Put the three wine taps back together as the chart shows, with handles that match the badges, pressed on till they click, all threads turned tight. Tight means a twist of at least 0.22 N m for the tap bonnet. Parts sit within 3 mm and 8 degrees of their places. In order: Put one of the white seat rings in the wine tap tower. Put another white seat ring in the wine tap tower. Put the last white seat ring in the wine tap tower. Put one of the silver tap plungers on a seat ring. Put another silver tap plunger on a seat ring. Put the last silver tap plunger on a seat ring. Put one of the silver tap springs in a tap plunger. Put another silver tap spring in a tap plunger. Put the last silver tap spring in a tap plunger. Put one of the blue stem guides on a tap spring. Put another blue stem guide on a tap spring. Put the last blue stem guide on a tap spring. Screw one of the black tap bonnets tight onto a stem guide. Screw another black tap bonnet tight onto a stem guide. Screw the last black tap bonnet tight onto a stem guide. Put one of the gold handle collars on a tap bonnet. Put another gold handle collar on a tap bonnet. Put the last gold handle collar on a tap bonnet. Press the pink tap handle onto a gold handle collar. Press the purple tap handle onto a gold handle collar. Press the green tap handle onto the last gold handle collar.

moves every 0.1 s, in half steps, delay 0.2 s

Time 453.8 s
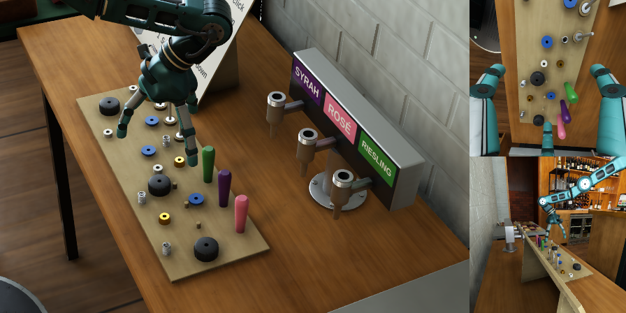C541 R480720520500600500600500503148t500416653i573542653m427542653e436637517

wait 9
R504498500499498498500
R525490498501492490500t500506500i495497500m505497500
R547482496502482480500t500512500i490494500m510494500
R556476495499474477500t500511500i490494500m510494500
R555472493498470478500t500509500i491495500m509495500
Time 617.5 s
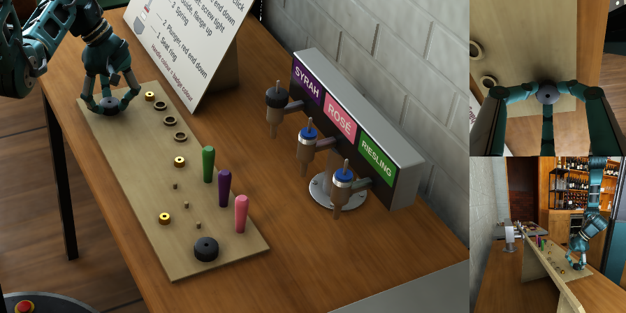C541 R446743571500600500402500522035t500474651i522513651m478513651e415681510

R508444495
R529424482
R549416466
R566422455500498500500
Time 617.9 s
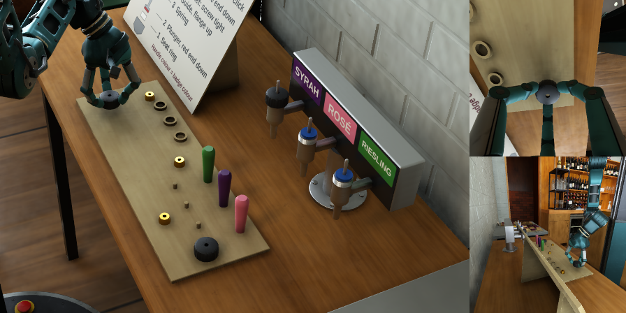C541 R447735570500600500402500522035t500474651i522513651m478513651e415681509

R576432449
R583440447
R584446446
R586450445
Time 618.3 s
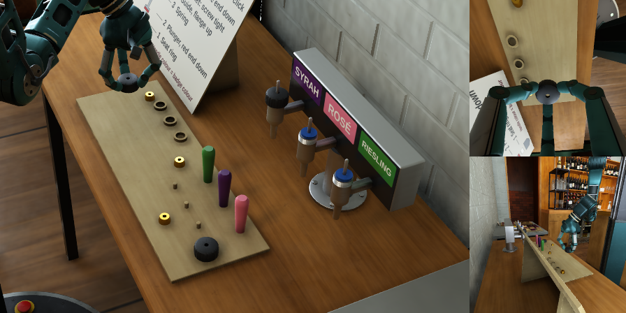C541 R461719560499600501402499521035t500474651i522513651m478513651e418681507

R587454442
R588456441499498498500
R589458443
R590460440
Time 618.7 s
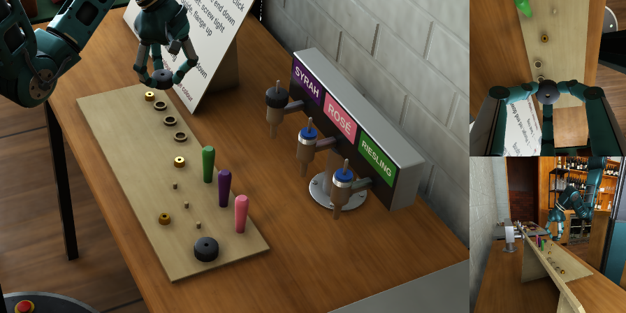C541 R479709548499600501402499521035t500474651i522513651m478513651e425680507

R590460440
R590462440
R591464442t500512495i482491491m518491492
R593466441499498498500i482491491m518491491
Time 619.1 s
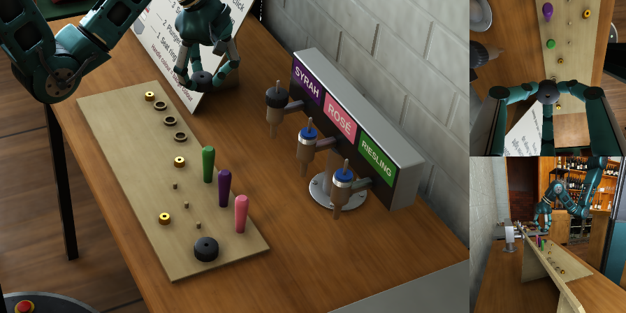C541 R499700535499600500402499520035t500474651i522513651m478513651e437677507

R592468439i482491491m518491491
R592470439i482491491m518491491
R592472439i482491491m518491492
R592476439i482491491m518491492
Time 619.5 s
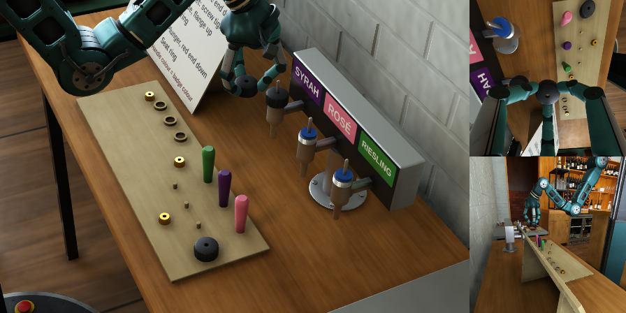C541 R518693522500600500402500519035t500474651i522513651m478513651e452671505

R588484441i482491491m518491492
R567502457i482491491m518491491
R540516474i482491491m518491491
R517518489i482491491m518491491
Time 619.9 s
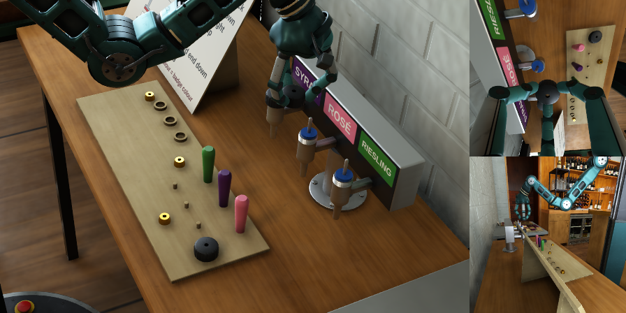C541 R537689509499600500402500519035t500474651i522513651m478513651e464663501

R503510498i482491491m518491492
R498504501500498500500i482491491m518491492
R498500501500498500500i482491491m518491492
Ri482491491m518491491
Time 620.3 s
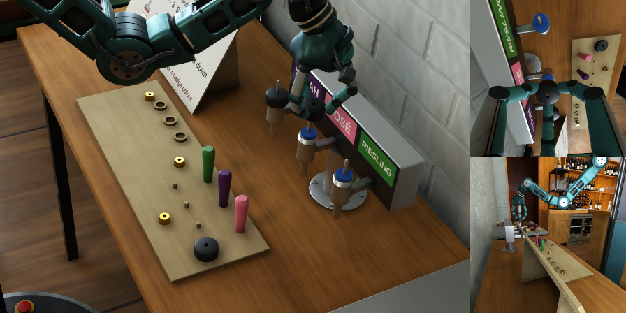C541 R541692507500600500402500519035t500474651i522513651m478513651e465663500

Ri482492491m518491491
R498504501i482492491m518491491
R498514501i482492491m518491491
R498524501i482492491m518491491
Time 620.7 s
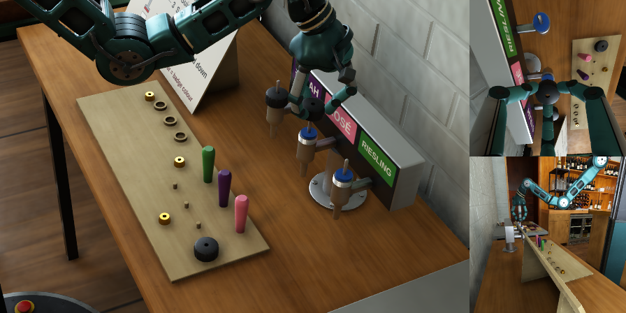C541 R541692507500600500402500518035t500474651i522513651m478513651e465663500

R500528500i482492491m518491491
R500524500i482492491m518491491
R500520500i482492491m518491491
R499516498i482492491m518491491
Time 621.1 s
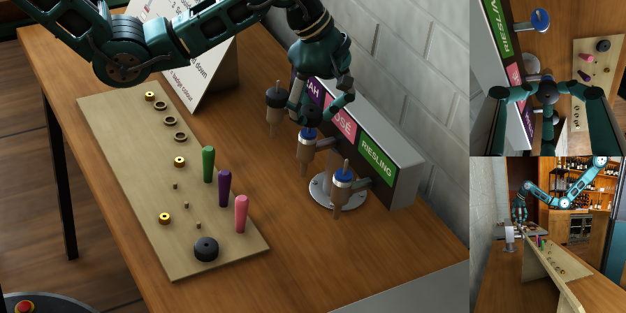C541 R540697508500600500402500518035t500474651i522513651m478513651e463665500

Ri482492491m518491491
R500502500i482492491m518491491
Ri481492491m518491491
Ri481492491m518491491
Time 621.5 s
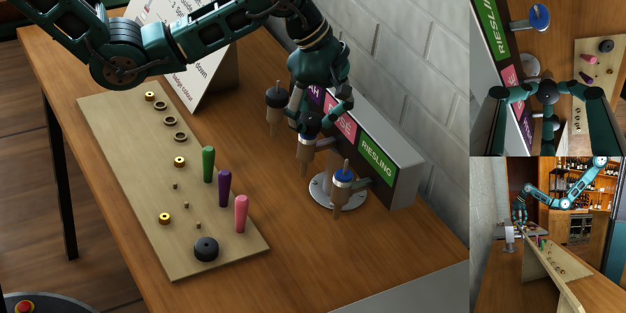C541 R540700507500600500402500518035t500474651i522513651m478513651e462665500

R500502500i481492491m518491491
R500518500i481492491m518491491
R500532500i481492491m518491491
R500530500i481492491m518491491
R500516500500506500500i481492491m518491491
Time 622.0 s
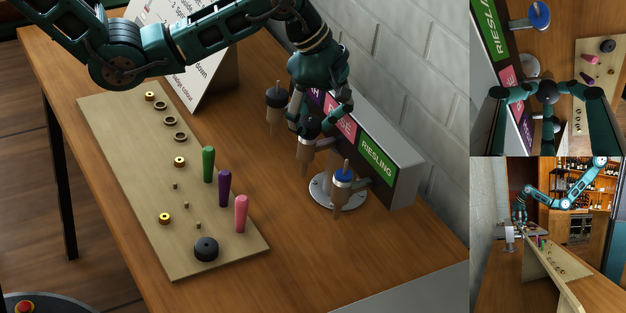C541 R540703507500600500402500518035t500474651i522513651m478513651e461666500

R500506500500532500500i481492491m518491491
R500502500500560500500i481492491m518491492
R500504500500574500500i481492492m518492492
R500504500500576500500i481492492m518492492
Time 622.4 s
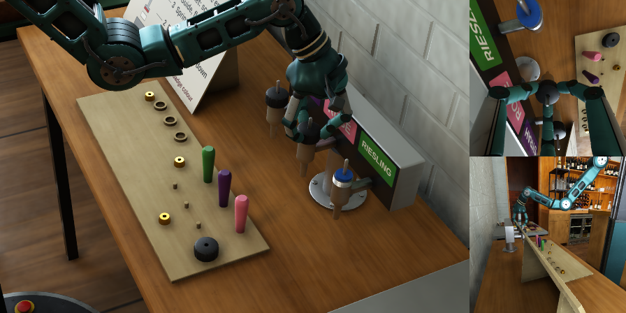C541 R540705507500600500408500539035t500474651i522513651m478513651e462665501

R500502500500576500500i481492491m518492492
R500502500500572500500i481492491m518492492
R500502500498546501500i481492491m518492492
Ri481492491m518492491
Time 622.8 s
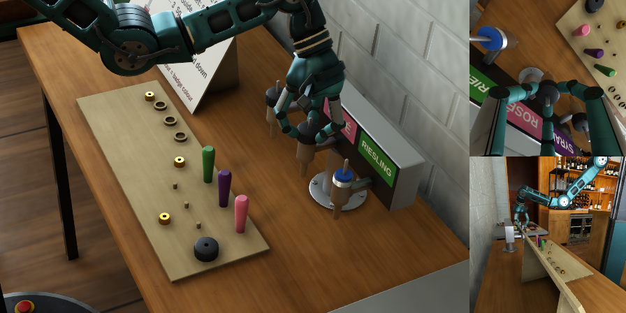C541 R540705507501600500442500581035t500474651i522513651m478513651e467660505

Rt500511496i481492491m518492492
Ri481492491m518492492
Rt500509497i486494494m514494494
Rt500503499i495498498m505498498
R500500500t500499500i501500500m499500500
Rt500499500
R502500496t500498500i501501500m499501500
R522502474500484500500t500498500i502501500m498501500
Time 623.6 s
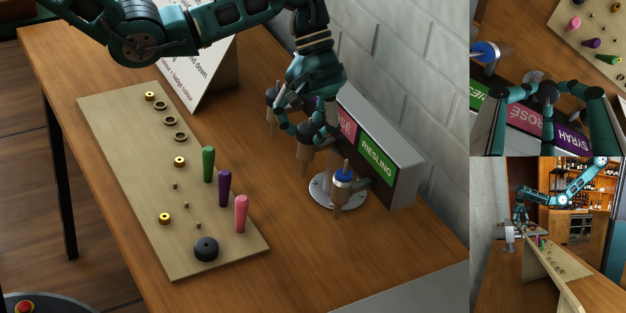C541 R540705507500600500448501585038t500473651i523514651m476514651e468659506

R536502460500470500500
R525500491502462499500
R501500539502462499500
R480500570500462500500i498499499
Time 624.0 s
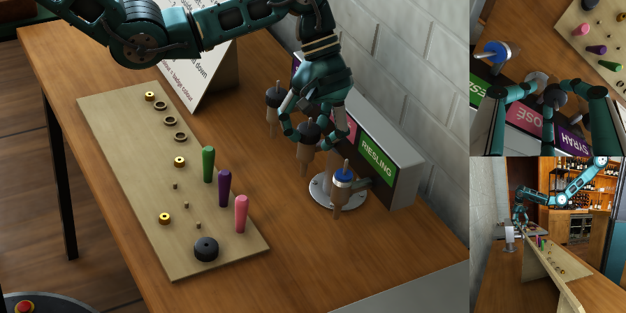C541 R545705503500600500437500577045t500470651i527516652m473515651e470658503

R475500576502464499500i495497499
R471500533501476497500i491495498
R468502476
R460502440501500502500i499499500
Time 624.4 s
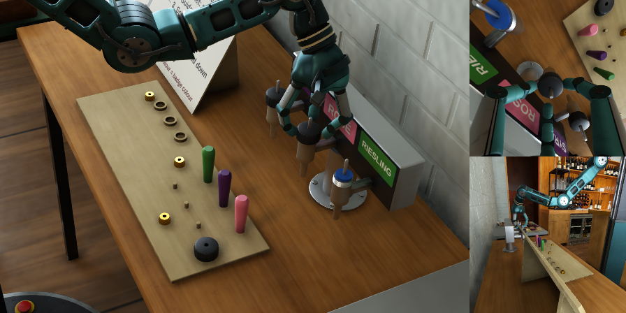C541 R541705514500600500418500558045t500470652i528516652m474515651e464663506

R456504431
R488502458t500510497
R536498486t500507498
R569498496t500501500m503498499
